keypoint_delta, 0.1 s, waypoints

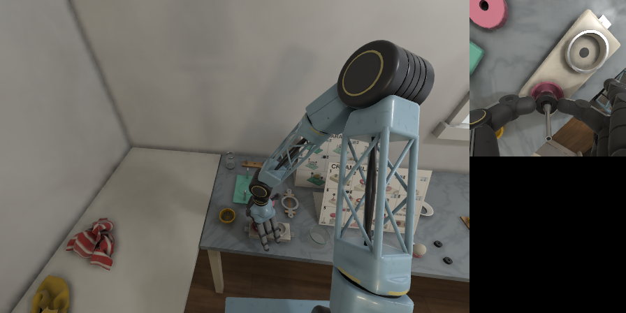R 105 860 482, 2 100 -2, 49 -3 -87, 28, tips 0 -29 158, 30 97 176, 0 23 160, -30 101 174. Base. Camera 1736, 0 68 73, 100 0 0

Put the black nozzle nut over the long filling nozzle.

R500501500508500489494501514t500504499i500500500m500495497r500506496 B500500500
